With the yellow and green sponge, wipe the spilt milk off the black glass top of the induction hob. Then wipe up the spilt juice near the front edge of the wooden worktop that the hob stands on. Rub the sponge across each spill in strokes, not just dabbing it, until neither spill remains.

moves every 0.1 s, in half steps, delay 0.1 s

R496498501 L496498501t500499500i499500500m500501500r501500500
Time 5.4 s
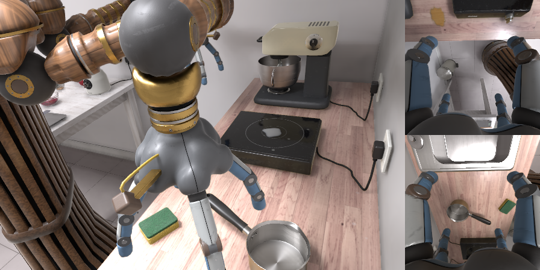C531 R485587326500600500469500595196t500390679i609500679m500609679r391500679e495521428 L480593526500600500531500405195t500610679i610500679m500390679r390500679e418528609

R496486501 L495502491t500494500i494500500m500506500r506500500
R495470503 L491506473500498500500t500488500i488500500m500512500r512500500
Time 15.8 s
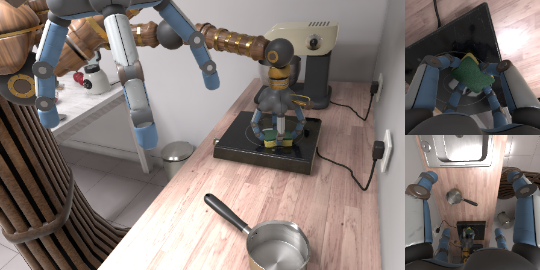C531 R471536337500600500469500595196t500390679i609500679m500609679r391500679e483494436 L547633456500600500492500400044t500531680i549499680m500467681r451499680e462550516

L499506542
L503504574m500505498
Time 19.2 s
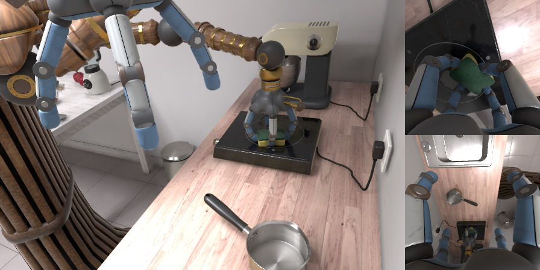C531 R471536337500600500469500595196t500390679i609500679m500609679r391500679e483494436 L542634459500600500492501400043t500531680i549500679m501468680r452499680e462550525

L502504599
L503504613
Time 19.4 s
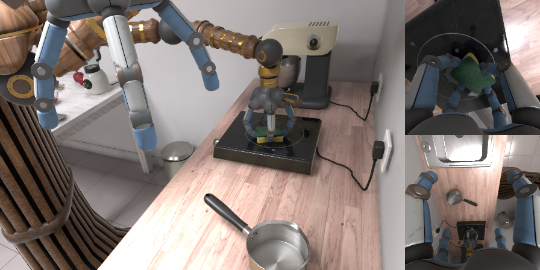C531 R471537337500600500469500595196t500390679i609500679m500609679r391500679e483494436 L542634466500600500491500400043t500531680i549500679m500469680r452500680e462550531

L504504609
L504504586
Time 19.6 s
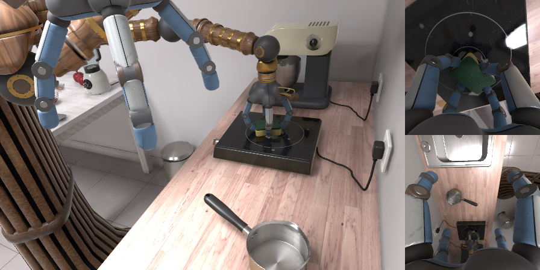C531 R471536337500600500469500595196t500390679i609500679m500609679r391500679e483494436 L542634478500600500492500400043t500531680i549500679m500469680r452500680e461549540

L501504560
L498504532
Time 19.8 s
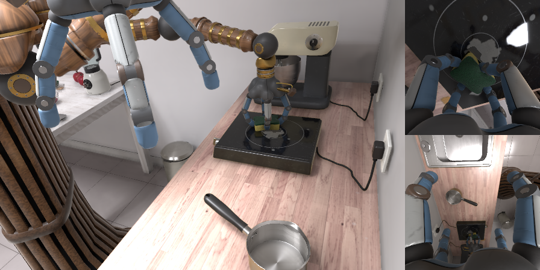C531 R471536338500600500469500595196t500390679i609500679m500609679r391500679e483494436 L543634486500600499492499400043t500531680i549500679m500469680r452500680e459549547

L497504513
hold
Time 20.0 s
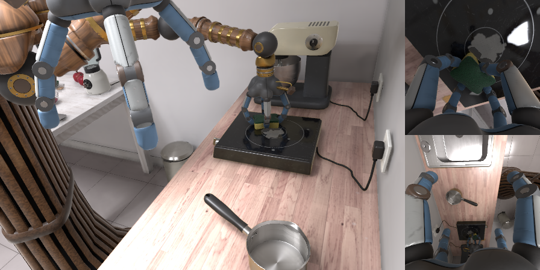C531 R471536337500600500469500595196t500390679i609500679m500609679r391500679e483494436 L543634488500600499491499400043t500531680i549500679m500469680r452500680e459549549

hold
L497488513500498500500
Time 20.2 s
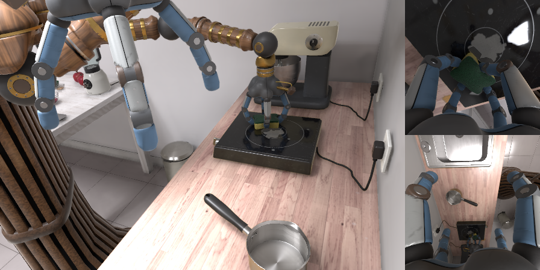C531 R471537337500600500469500595196t500390679i609500679m500609679r391500679e483494436 L543634488500600500492500400043t500531680i549500679m500469680r452500680e459549549

L496470524500494500500
L496452547500488500500
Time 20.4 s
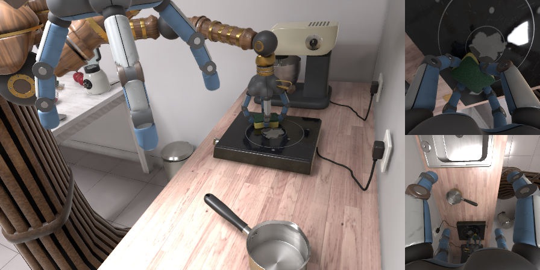C531 R471537337500600500469500595196t500390679i609500679m500609679r391500679e483494436 L543633489500600500492500400043t500531680i549500679m500468680r451500680e459548550

L493444568500482500500
L491452589500476500500
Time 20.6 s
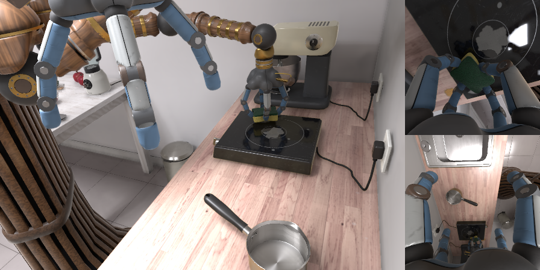C531 R471537337500600500469500595196t500390679i609500679m500609679r391500679e483494436 L543627495500600500498500400044t500531680i549500680m500468681r451499680e458546554

R496498501 L491466600500474500500
L490486604501472502500
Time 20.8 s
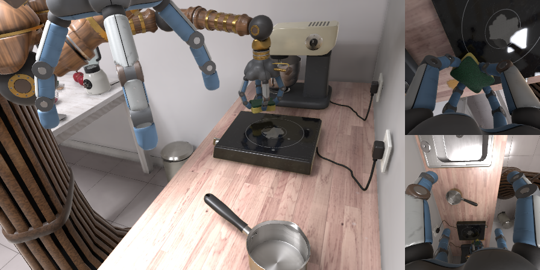C531 R471536337500600500469500595196t500390679i609500679m500609679r391500679e483494436 L542622505501600500508500400044t500531680i549500680m500468681r451499680e455542561

R499498502 L492504603501472502500
L493528599500474500500
